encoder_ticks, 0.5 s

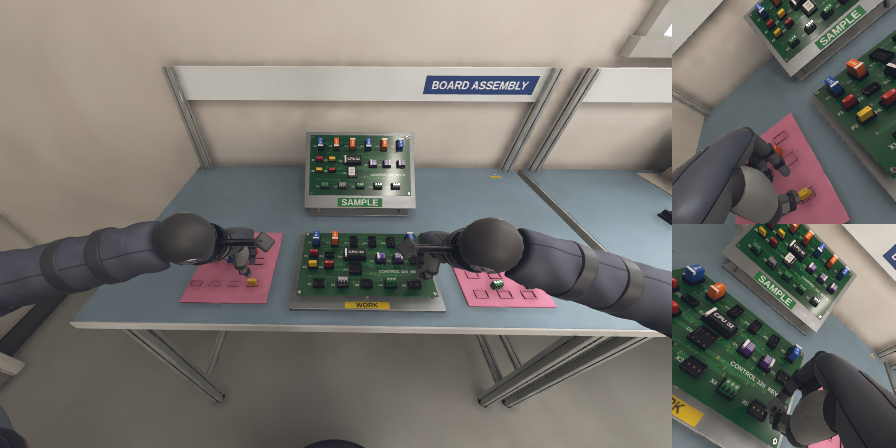R joints 74 48 -77 127 47 -84 70, 483 -132 79, 0 0 -100, 99 13 0, 2, tips 15 34 124, 16 58 126, 7 45 62, -10 43 56, -22 42 51. L joints 67 68 -72 136 46 -83 74, 452 250 72, 0 0 -100, -99 -12 0, 8, tips 14 -30 124, 16 -64 126, 6 -43 72, -10 -41 65, -22 -40 59. Torso joints 662. Base. Camera 132 12 517, 73 10 -67, 13 -99 0
2890,2598,1169,3499,2587,1095,2839,2,15,34,124,16,58,126,7,45,62,-10,43,56,-22,42,51,2814,2826,1228,3591,2576,1109,2888,8,14,-30,124,16,-64,126,6,-43,72,-10,-41,65,-22,-40,59,662,0,0,2048

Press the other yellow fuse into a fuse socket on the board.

2881,2575,1157,3496,2562,1082,2867,0,16,46,120,18,45,121,7,45,62,-11,44,55,-22,42,51,2789,2850,1218,3591,2553,1146,2883,8,14,-30,124,15,-63,126,6,-43,74,-10,-40,66,-21,-40,59,662,0,0,2048
